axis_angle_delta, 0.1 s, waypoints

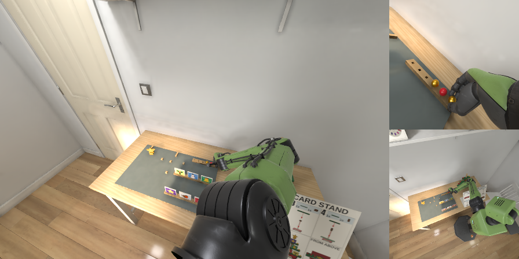R 235 -623 38, 4 -9 -99, 44 -89 10, 14, tips 15 33 124, 24 61 125, 6 61 125, -10 40 61. Base. Head -60 39. Camera 92 -75 782, 39 -68 -63, -87 -50 0

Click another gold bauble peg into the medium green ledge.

position: 0.0 0.0 0.0; rotation: 0.65 0.74 -0.19 0.4; gripper: 0.1; thumb: 0.1 1.1 -0.3; index: -0.1 -0.5 -0.2; middle: 0.0 -0.5 -0.2; ring: 0.0 0.0 -0.2
head: 0.1 0.0
